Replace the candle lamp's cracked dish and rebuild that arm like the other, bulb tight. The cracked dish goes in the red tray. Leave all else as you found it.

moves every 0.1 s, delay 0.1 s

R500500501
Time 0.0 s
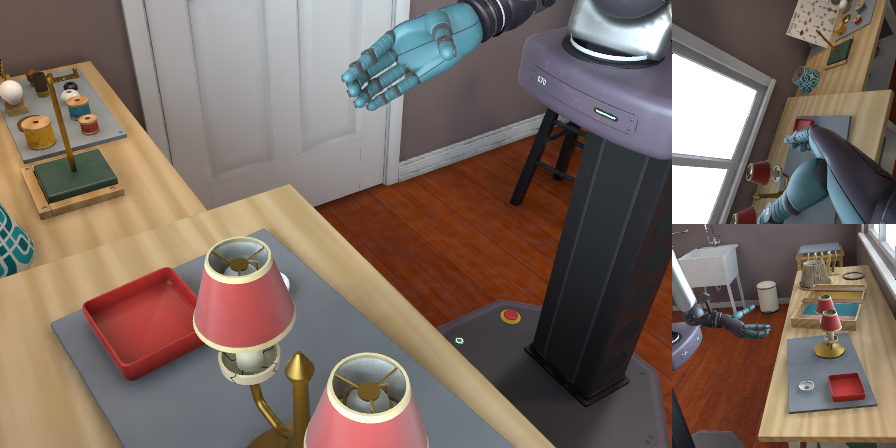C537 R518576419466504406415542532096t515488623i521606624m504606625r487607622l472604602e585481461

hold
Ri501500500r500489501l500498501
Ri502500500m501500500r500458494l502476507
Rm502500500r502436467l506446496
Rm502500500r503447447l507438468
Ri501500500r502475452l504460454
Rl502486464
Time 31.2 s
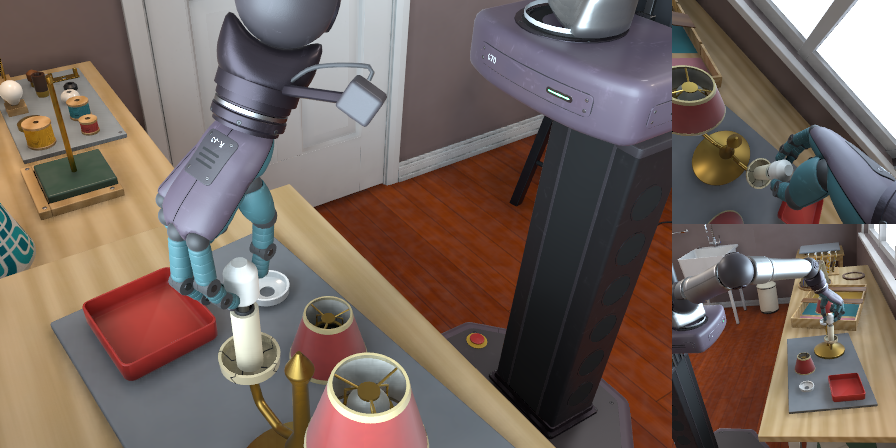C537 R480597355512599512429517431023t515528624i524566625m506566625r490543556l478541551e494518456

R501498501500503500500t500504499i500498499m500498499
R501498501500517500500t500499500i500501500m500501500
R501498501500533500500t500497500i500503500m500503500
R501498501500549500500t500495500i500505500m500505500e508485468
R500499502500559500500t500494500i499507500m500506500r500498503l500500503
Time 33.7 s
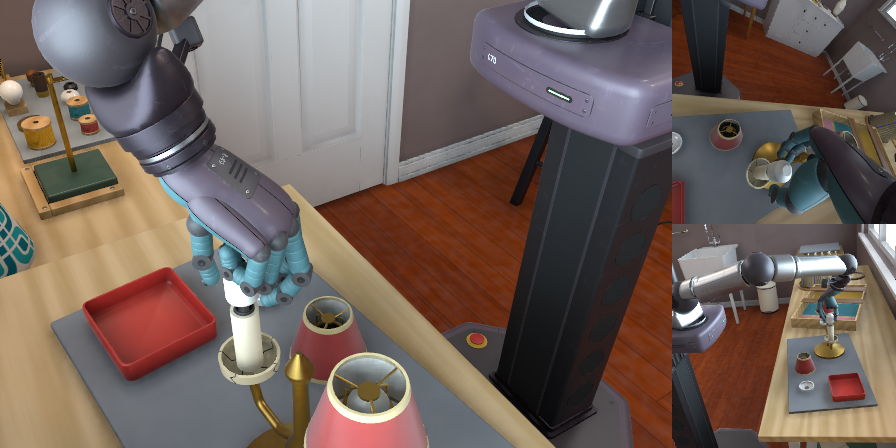C537 R481597355483598505596518477038t515520624i524573625m506573626r490540566l479539560e495524433

R500499500499560500500
R500498500499552500500e504479530
R500499501499535500500
hold
hold
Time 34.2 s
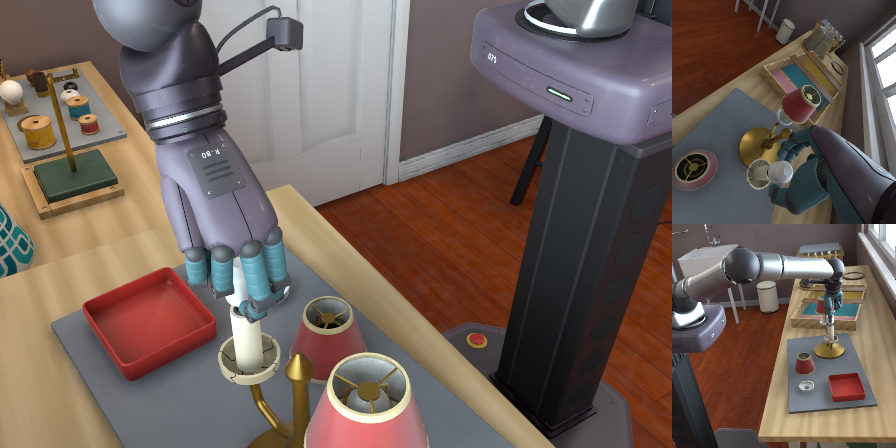C537 R481597355491598515553518417038t515520624i524573625m506573626r490540566l479539560e495517448

hold
hold
Rt500504500i499495500m500494500
R500500502
Rt500504500i500495500m500494500
Rt500504500i500495500m500494500
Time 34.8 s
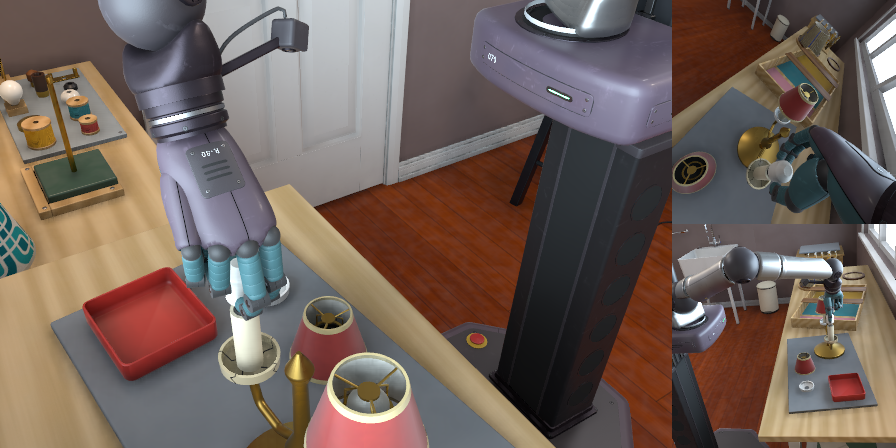C537 R481597355491598515551517416030t515523624i523569625m506568626r490540566l479539560e495516449

Ri500495500m500497500
Rt500504500i500495500m500500499
Rt500502500i500499500m500497499
R501500501500498501500t501508499i499496499m500494498r500500498l500500498
R501500501500484501500t501510497i499495498m500492497r500500497
R501500502500467501500l501500497
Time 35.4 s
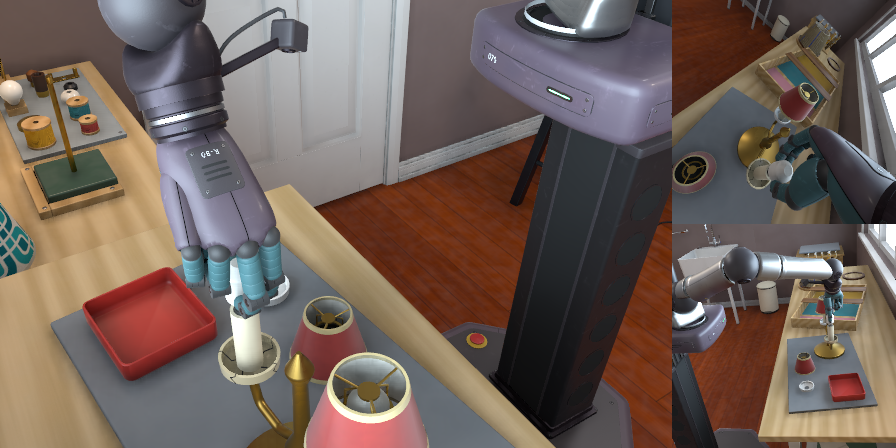C537 R481597355491598515552517416025t515526624i524566626m506566626r490540566l479539559e495516449

R501499502500450500500t500511497i499493498m500492498r500500497
R501499503500441500500r500500497l501501498
R501499503501436500500t500512498l501500498
R501499503501434500500t500513497i499492498m499491497r500500497l500500498
R500499503501434500500t500515496l500500498
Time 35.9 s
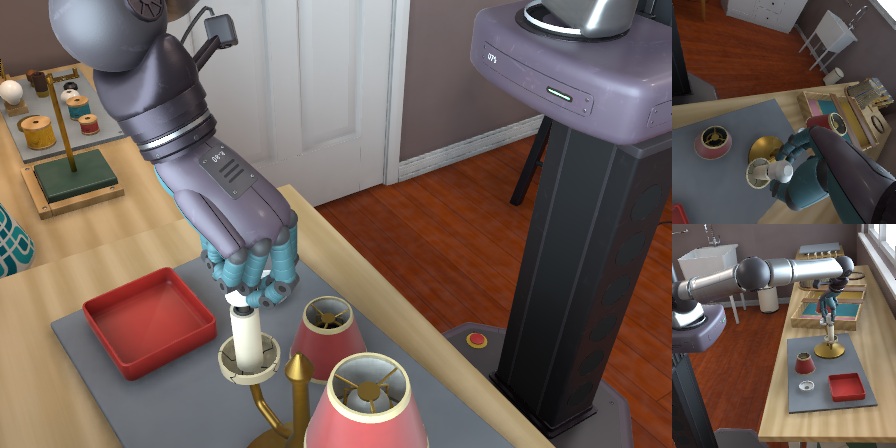C537 R481597355483598505593518468024t516527624i524565625m506565626r490540561l479540556e493526439

R500499502501434500500t500516496i499491498m500490497r500501497l500500498
R500499502501434501500r500501497l500501498
R499499502501434501500l500501498
R499499502501434501500e513488477
R499499501501434501500t499516495r500501499l500501499
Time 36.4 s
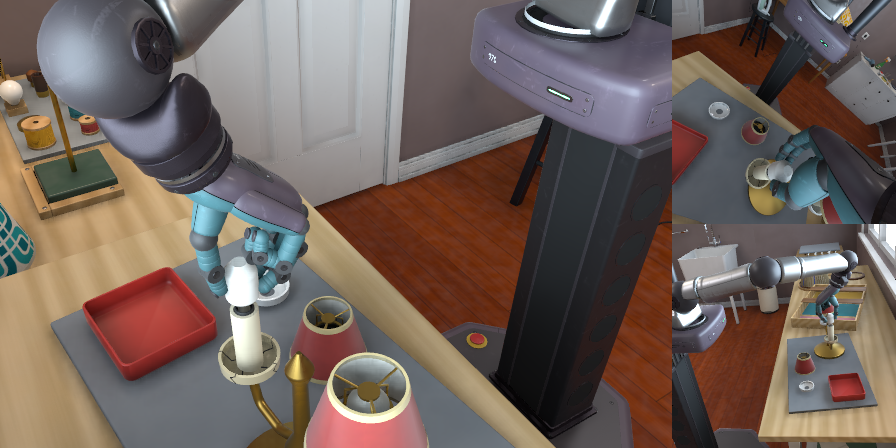C537 R481597355486598489578518560023t516527624i524565626m507565626r490541557l478541552e496529424

R499499501500434501500
R499499500500434501500
R499499500500433501500t499515496m499490496r499501499
R499499499500433501500
R499499499500433501500
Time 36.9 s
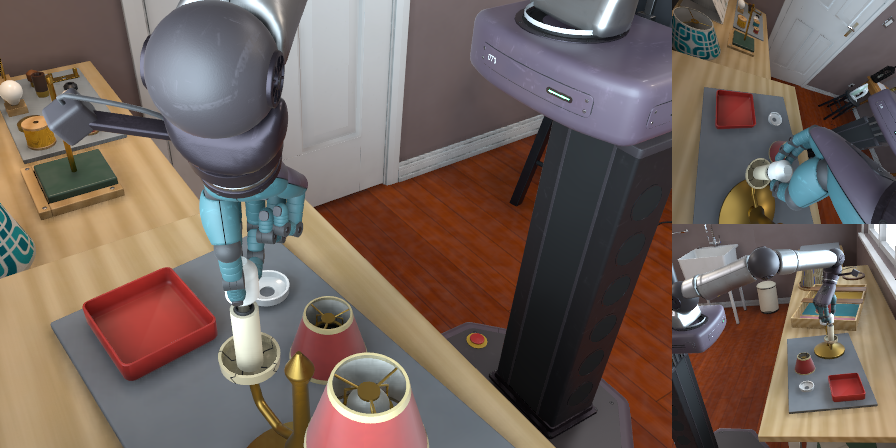C537 R480597355501598483494517598023t516527624i524565626m506565626r490542556l478542551e500522422

R500499499500434500500
R500499499500434500500
R501499499499433500500
R501499499499433500500
R502499499499433500500
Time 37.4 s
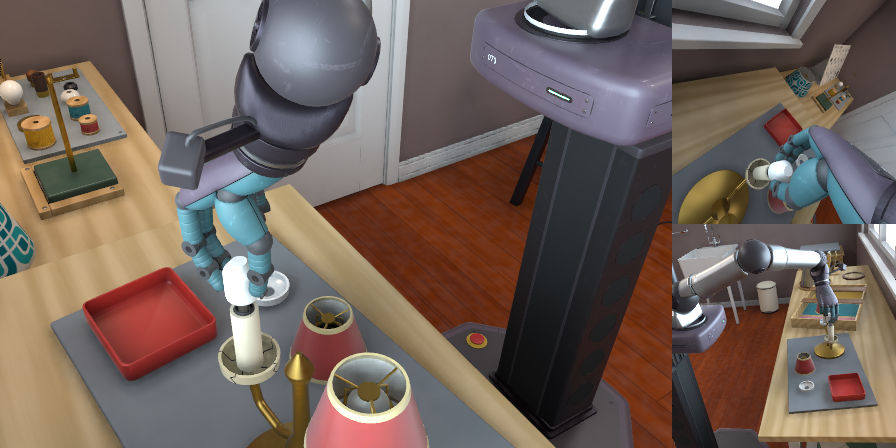C537 R480596355515599492415517549023t515527624i524565626m506565626r489542556l478542551e499514433

R502499499499433500500
R503499499499434500500e490510545
R503499500499439500500
R503499500499447500500
R503499501499465500500
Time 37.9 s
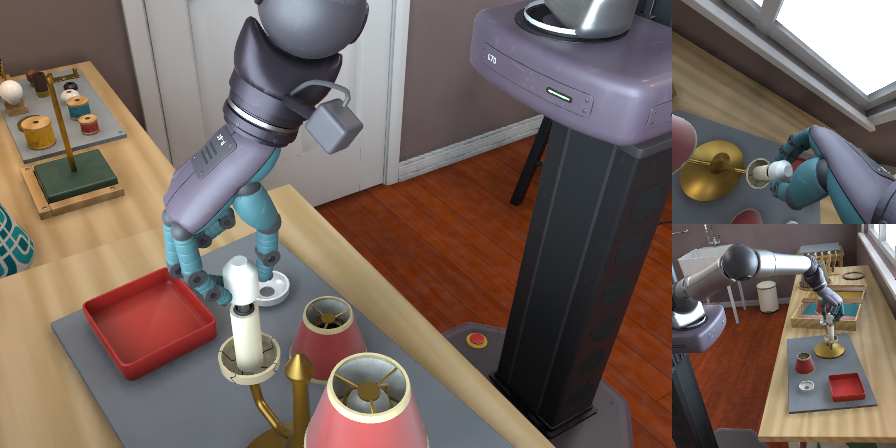C537 R480596355515598508412518457023t515527624i524565626m506565626r489542556l478542551e495515451

R502499501499482500500
hold
hold
hold
Rt499512497i499494498m500493497r500501500
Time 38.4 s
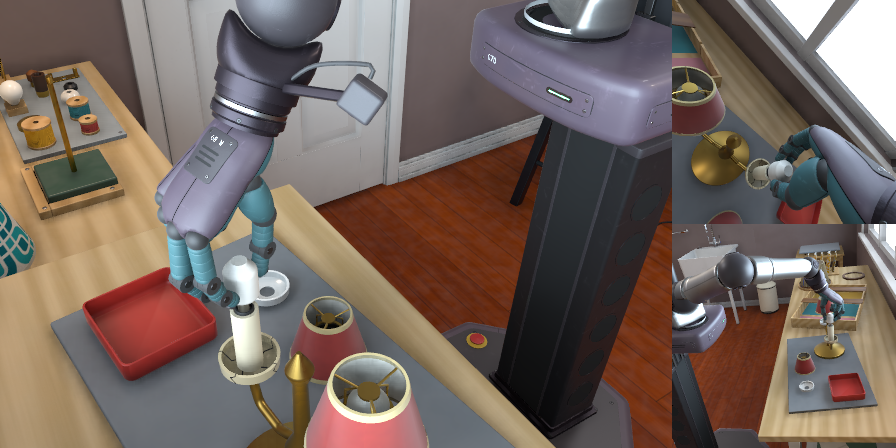C537 R480596355511599512429517431023t515527624i524565626m506565626r489542556l478542551e494518456

R502498501500503499500t500504499i500498499m500498499r500501500
R502498502500517499500t500499500i500501500m500501500r500499500
R501498502500534500500t500496500i500503500m500503500r500499500e505488481
R501499502500550500500t500494500i500504500m500504500
R501500502499559500500t500493500i499507500m500507499r500499504l500499501
R500499502499564500500t500496500i499507500m500507499l501497503
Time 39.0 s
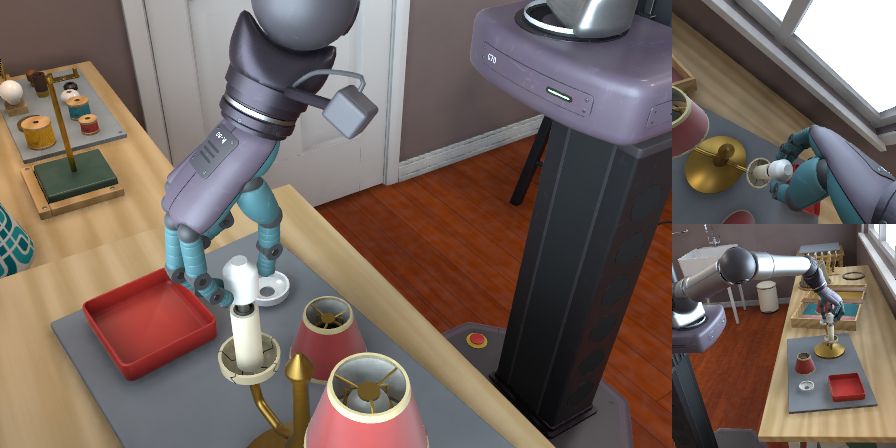C537 R481596355516598508411517457030t515524624i524569626m506569626r490542556l478542551e495515451

R500499502500566500500t500499500i499504500m500503499r500499507l500499504
R500499502500566500500i500500499l501499503e507505456
R501499502500566500500i500498500m500498500r500500504l500500502
R502499502500566500500l501500502
R502499502501566500500r500500502
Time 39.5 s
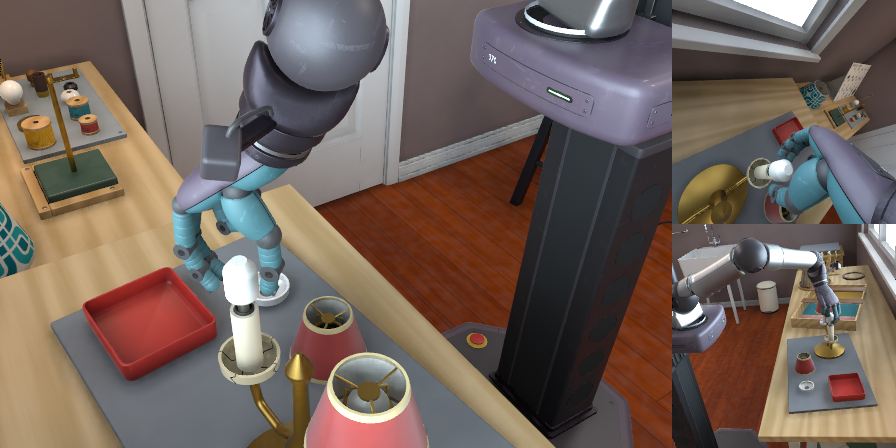C537 R481596355515598490414518548038t515520624i523573625m506574625r490540563l478540556e499514433

R503500502501566500500r500500502l500500502
R503500502500566500500l500500502
R503500502500566500500e503514480
R502499502500566500500
R501499501500565500500l501500501
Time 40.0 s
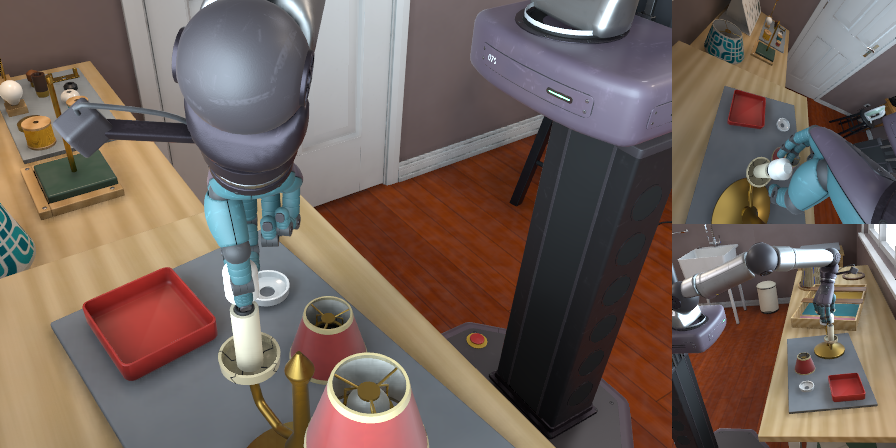C537 R481596355501598482494518598038t515521624i523573626m506573625r490540566l478540558e501520421

R501499501499565500500
R501500501499566500500
R501499501499566500500
R501499500499566499500
R501499500499566499500
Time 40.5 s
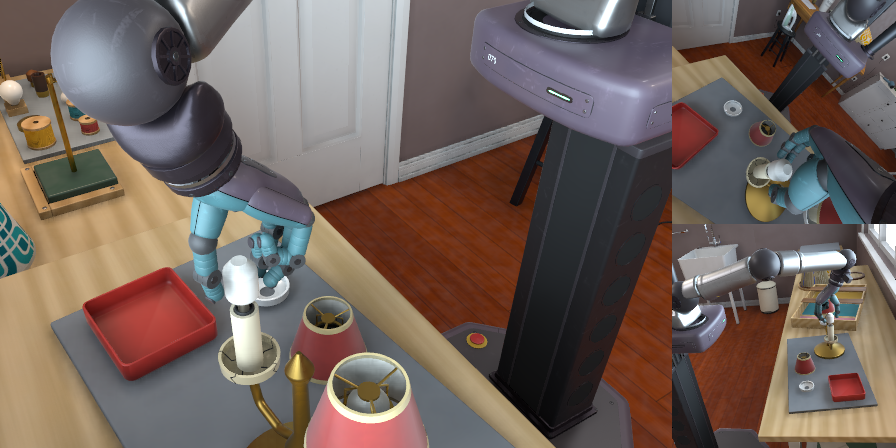C537 R481596355485598489578518560038t515521624i523573626m506573625r490540566l479539559e499524422

R501499500499566499500e489496537
R501499500500566500500e490495542
R500499500499566500500e490496547
R500499500499565500500
R500499500498560500500
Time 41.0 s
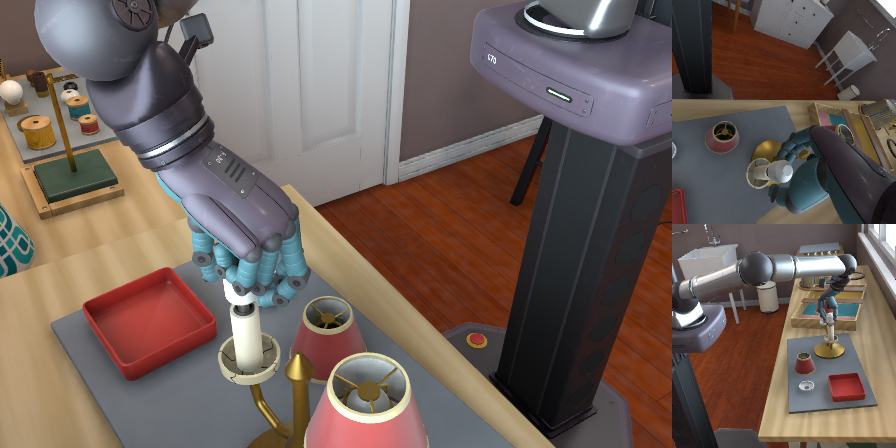C537 R481596355483598507593518468038t515521624i523573626m506573625r490540566l479539559e494523437

R501499500499552500500e503484532
R501499501499535500500
hold
hold
hold
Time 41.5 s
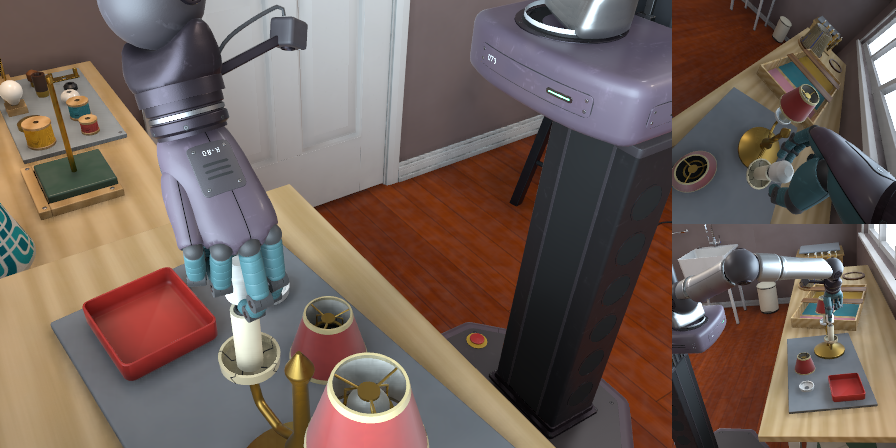C537 R481596355491598515552517416038t515521624i523573626m506573625r490540566l479539559e495517450

hold
R500499501t500505500i500494500m500495500
R499499501
Ri500494500
R500499501t500504500i500494500m500495500
Rt500504500i500499499m500495500
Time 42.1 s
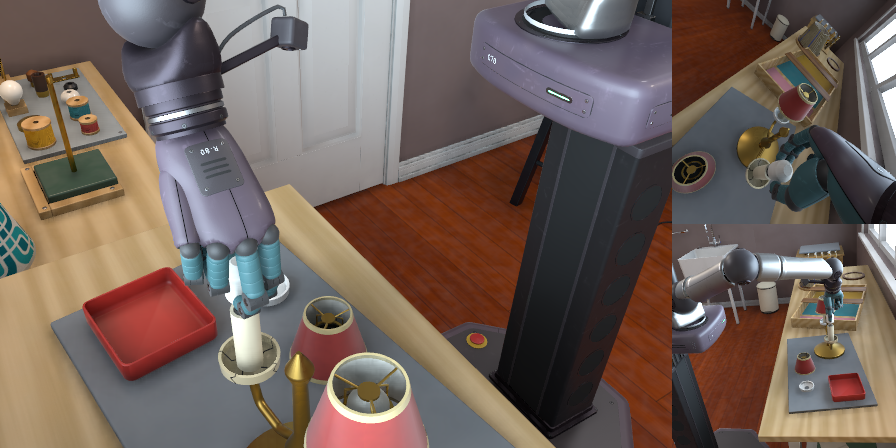C537 R480596355491598515551517416028t515525624i523568626m506568625r490540566l479539559e495517450

Rt500499500
Rt500501500i500496499m501500500
R501499501500497500500t500507498i500493499m500497498r500500499l500500499
R501499502500484501500t501512497i499491499m500495498r500500497l500500497
R501499502500467501500
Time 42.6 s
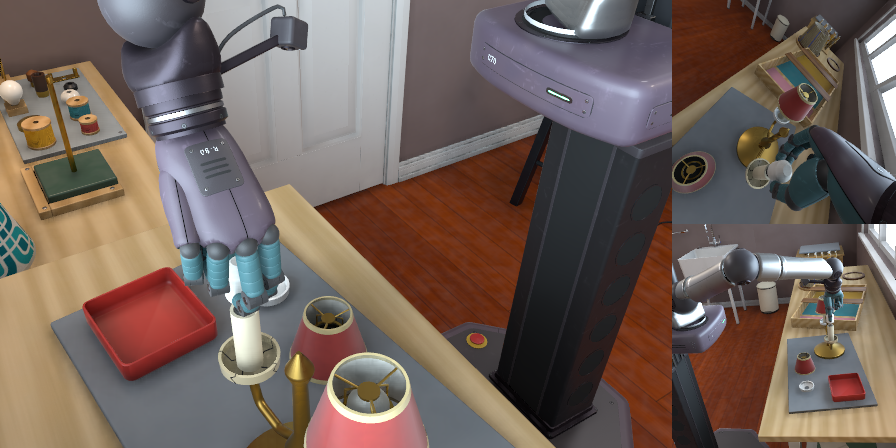C537 R480596355491598515552517416026t515526624i524566626m506566625r490540566l479539559e495517450

R501499502500451500500m500495498r500500497
R501499502501441500500r500500497l501501498
R501499503501436500500t501511498i499491498m500494498l501501498
R501499503501434501500t501513497i499490497r500500497l501501498
R500499503500434500500t501514497m500493498r500500497l500500498
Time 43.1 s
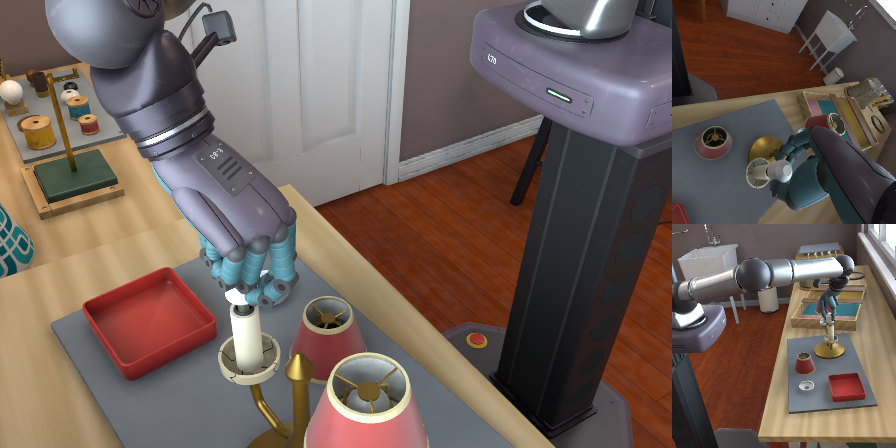C537 R481596355483598505593518468024t515527624i524566626m506565625r490540562l479540555e493527439

R499499503501434500500t501515496i498490497l500500498
R499499502501434501500r500501497l500500498
R499500502501434501500t501514496m500493497l500501498
R499499502500434501500e512487477
R498499501500434501500e515475483
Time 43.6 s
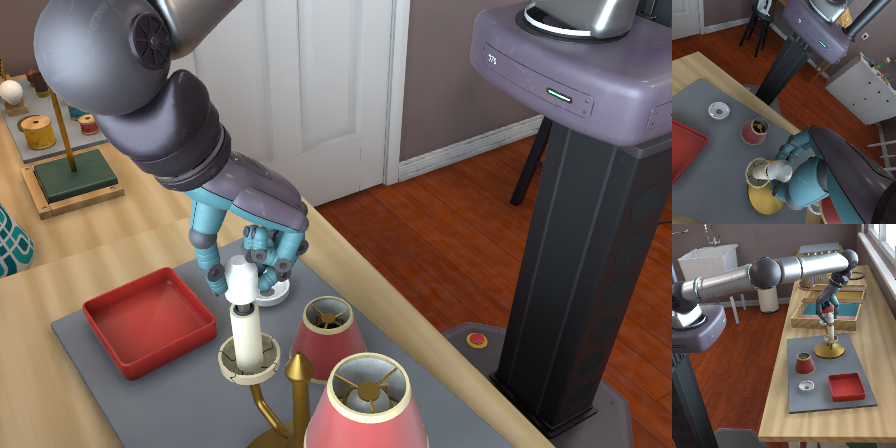C537 R481596355486598489578518560023t515527624i524566626m506565625r490541558l479541552e496530424

R498499501500434501500i498489497r500501499
R498499501500434501500
R498499500500433501500
R498499500500433501500r499501499
R498499499500433502500
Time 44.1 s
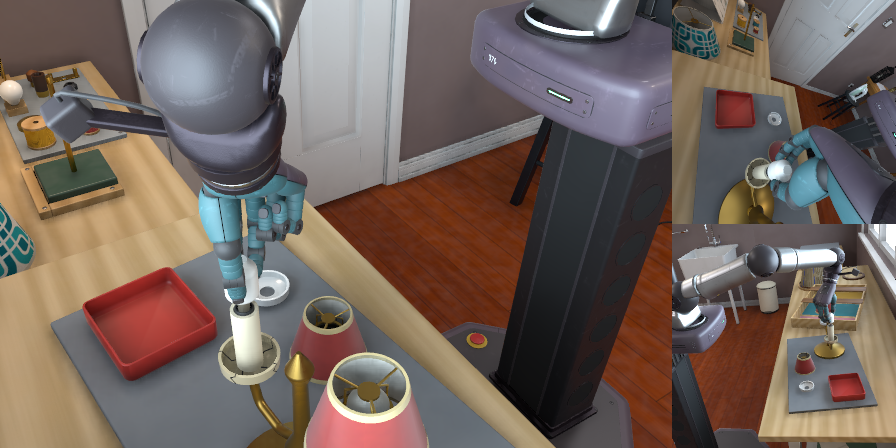C537 R481596355502598483494518598023t515527624i524566626m506566625r490542557l478541551e501520421

R499499499499434501500
R499499499499434501500
R500499498499433500500
R500499498500433501500
R501500498500433501500
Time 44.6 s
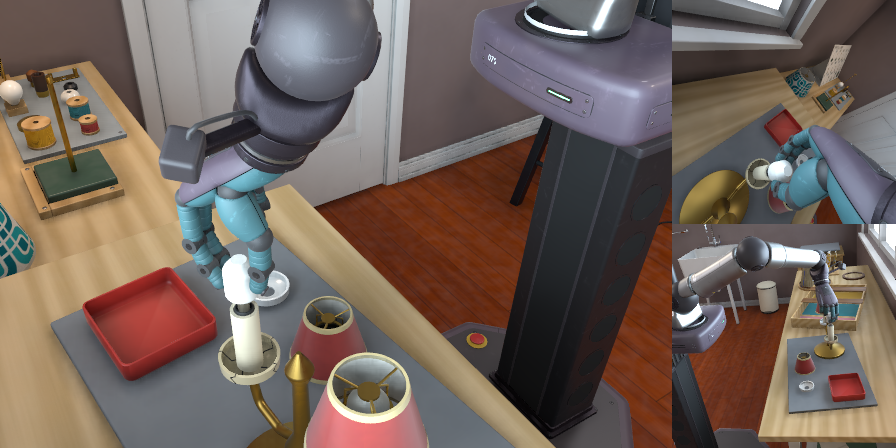C537 R480596355515598491414517549023t514527624i523565626m506565625r489543556l478542551e500512433

R502500499500434500500
R502500499500435500500
R502499499500440500500
R502499500500448500500e489519534
R501498501499465500500
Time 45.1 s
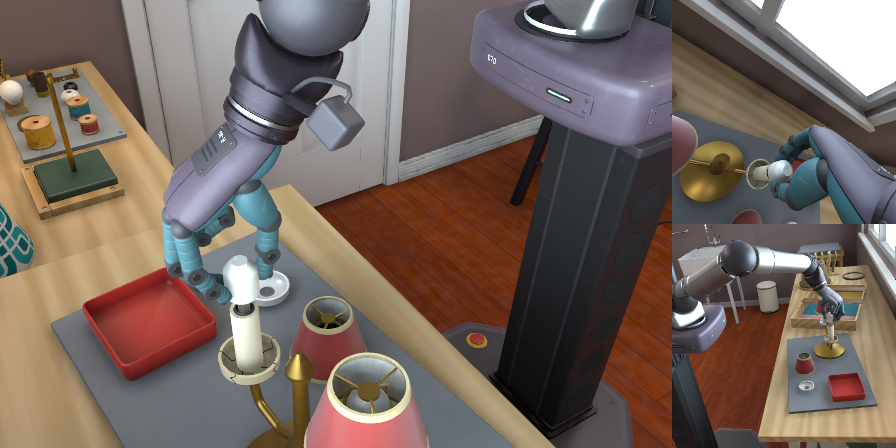C537 R480596355515599508412517456023t514527624i523565626m506565625r489543556l478542551e497512450

R501496501499482500500
hold
R501497502
hold
hold
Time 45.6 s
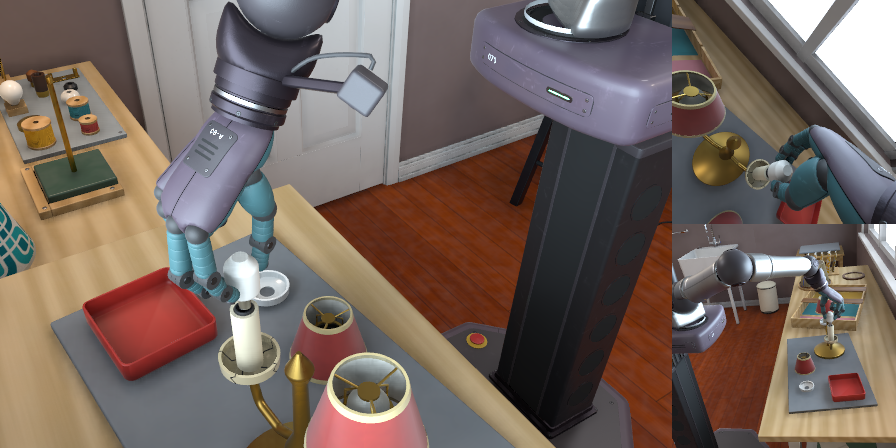C537 R481595355512599512429517431023t514527624i523565626m506565625r489543556l478542551e495516456

Rt503515496m500494498
R500498501
R499491501
R496485504500499500500
R486489511500498500500t502514497i499490497m500496499
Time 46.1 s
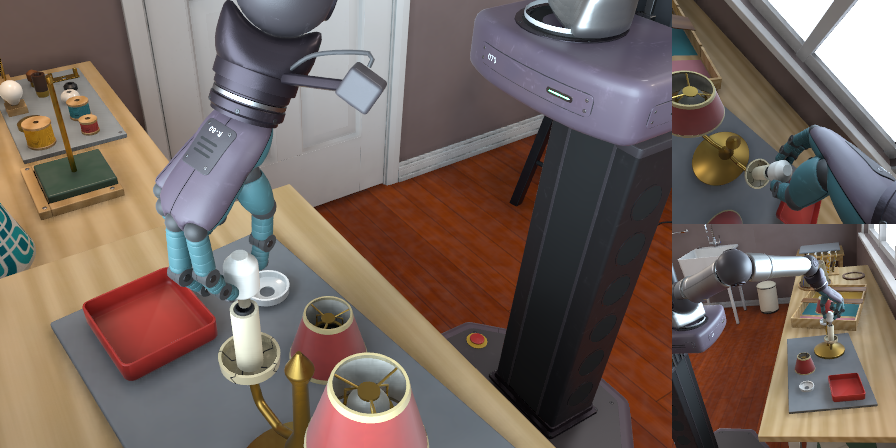C537 R480594355512599512429517431023t515527624i523565626m506564625r489543556l478542551e495516456

R474502520500495500500
R467522525499493500500
R467537525499492499500
R472549521499491499500
R478555516499490500500
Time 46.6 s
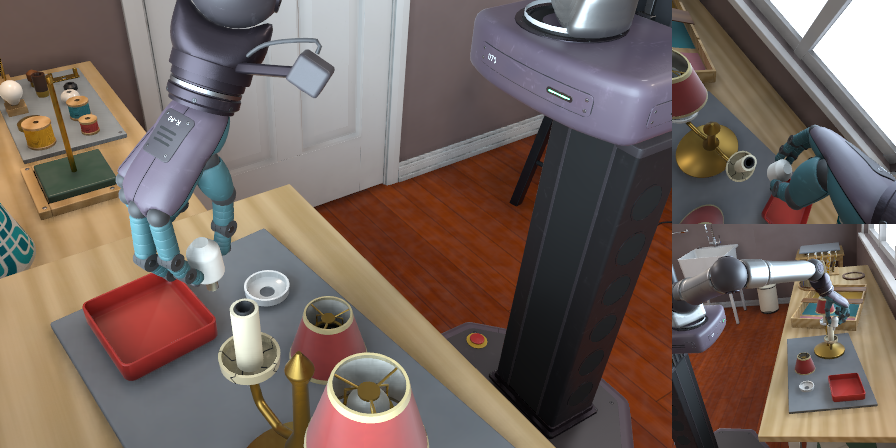C537 R470597362511599512434517426023t515527624i524564626m506565625r489543556l478542551e493521463

R484559512499490500500
R488560509498490500500
R492559506498491500500e493543502
R496555504499492500500e495539500
R498544502e497531498
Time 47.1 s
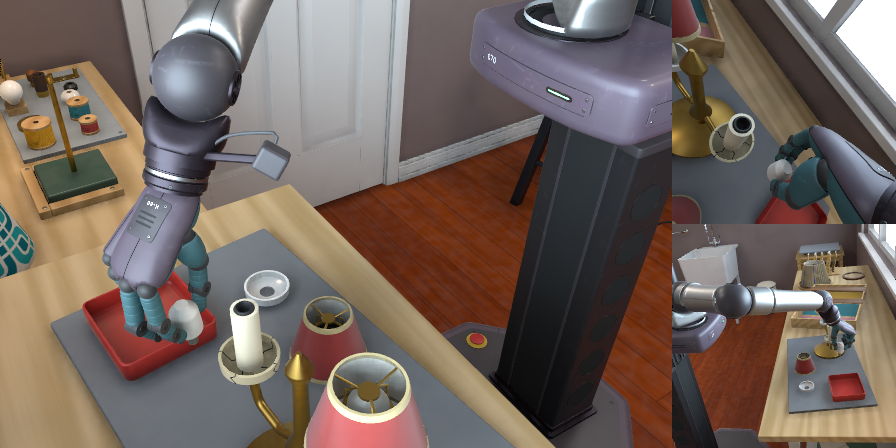C537 R462623367511599512446516417023t515527624i524564626m506565625r489543556l478542551e490538467

R500532501500497500500
R501518501
hold
hold
hold
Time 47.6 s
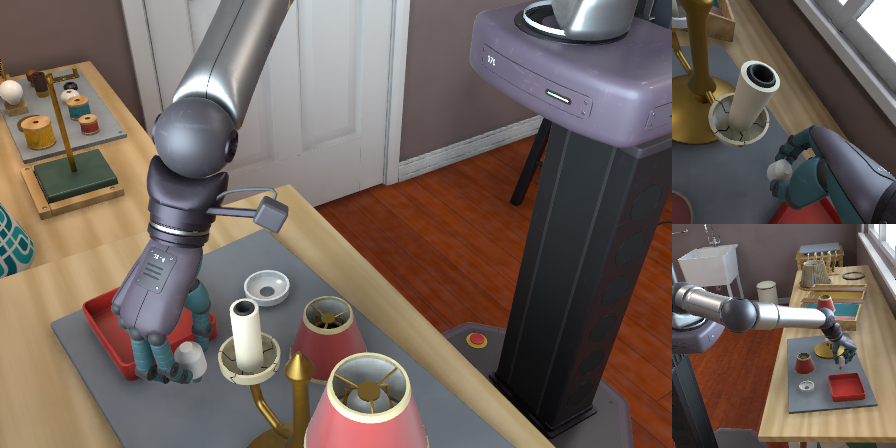C537 R462636368510599513450516415023t515527624i524564626m506565625r489543556l478542551e489547466

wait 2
R500499500
hold
R501499499
hold
R501499500
hold
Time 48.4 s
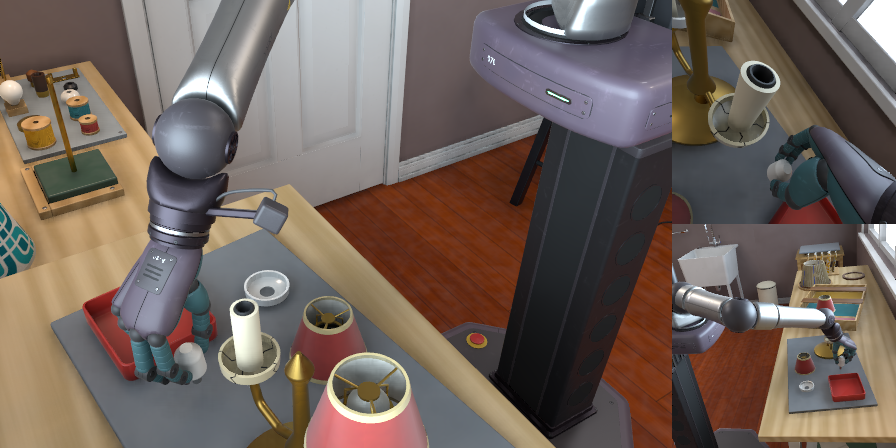C537 R462636367510599512450516415023t515527624i524564626m506565625r489543556l478542551e489547465

hold
R501502503495499503500
R502505505491499506500
R502508505491499506500
R502510503494500504500
hold
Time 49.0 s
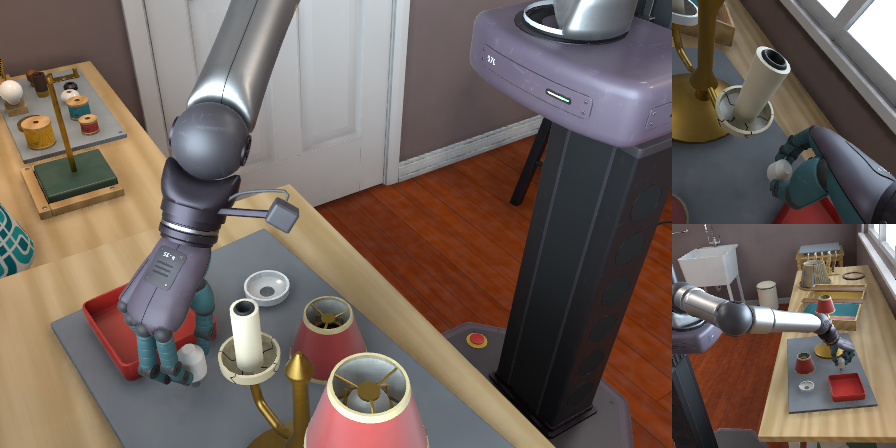C537 R462638368505600504450506413023t515527624i524564626m506565625r489543556l478542551e489548470

R501504500
hold
hold
Rt502513496m499497499
Rt502510498i499492498m500498500
Rt501503499i500497499m500499500
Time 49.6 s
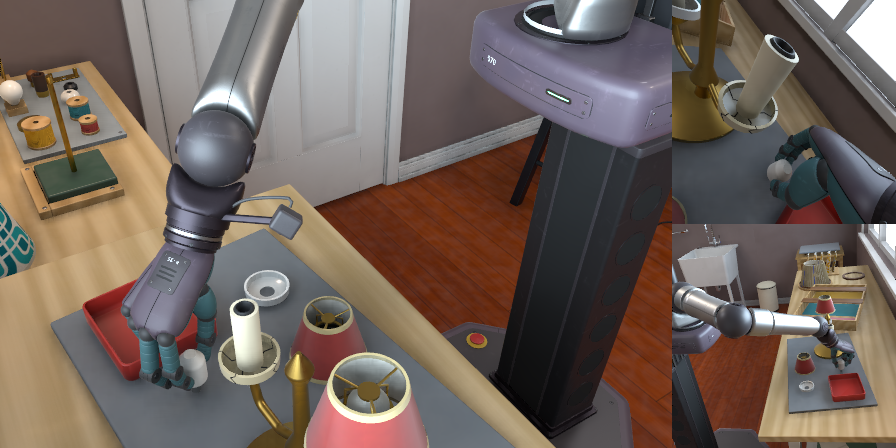C537 R462640368504600503450505413023t515527624i524564626m506565625r489543556l478542551e489549470

Rt500499500i500501500m501501500
Rt500497500i500503500m500503500
Rt500495500i499505500m500505500
Rt500489500i500513500m500511500r500500503l500499502
Rt500493500i499510500m500509500r500499504l501498505
